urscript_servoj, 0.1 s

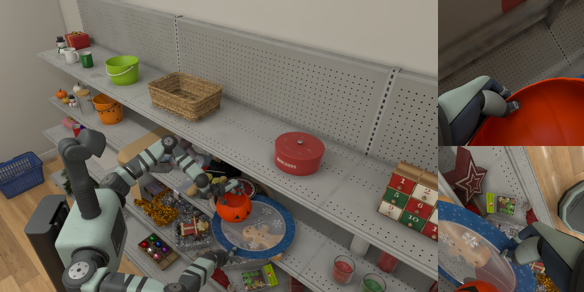R joints 90 19 67 88 23 8 100, 582 74 904, 55 83 -13, -7 -11 -99, 0, tips 12 29 105, 17 39 104, 3 41 103, -12 39 103. L joints 117 41 42 104 48 62 10, 633 333 1004, 65 11 -75, -56 -60 -57, 0, tips 12 -34 104, 14 -44 105, 4 -44 104, -10 -38 102. Torso joints 738. Camera 482 -791 2079, 3 82 -58, 100 -4 0
servoj([1.5770, 0.3240, 1.1746, 1.5285, 0.3962, 0.1459, 1.7387]) # right
rq_move(255) # right
set_thumb([0.012, 0.029, 0.105]) # right
set_index([0.017, 0.039, 0.104]) # right
set_middle([0.003, 0.041, 0.103]) # right
set_ring([-0.012, 0.039, 0.103]) # right
servoj([2.0444, 0.7232, 0.7345, 1.8100, 0.8296, 1.0849, 0.1760]) # left
rq_move(255) # left
set_thumb([0.012, -0.034, 0.104]) # left
set_index([0.014, -0.044, 0.105]) # left
set_middle([0.004, -0.044, 0.104]) # left
set_ring([-0.010, -0.038, 0.102]) # left
set_torso([0.738])

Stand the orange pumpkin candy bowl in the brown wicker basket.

servoj([1.5764, 0.3245, 1.1746, 1.5283, 0.3960, 0.1445, 1.7387]) # right
rq_move(253) # right
set_thumb([0.015, 0.052, 0.095]) # right
set_index([0.016, 0.027, 0.099]) # right
set_middle([0.003, 0.039, 0.102]) # right
set_ring([-0.010, 0.035, 0.100]) # right
servoj([2.0640, 0.7297, 0.7556, 1.8182, 0.8679, 1.0708, 0.1832]) # left
rq_move(254) # left
set_thumb([0.015, -0.054, 0.095]) # left
set_index([0.016, -0.029, 0.098]) # left
set_middle([0.004, -0.039, 0.102]) # left
set_ring([-0.010, -0.036, 0.101]) # left
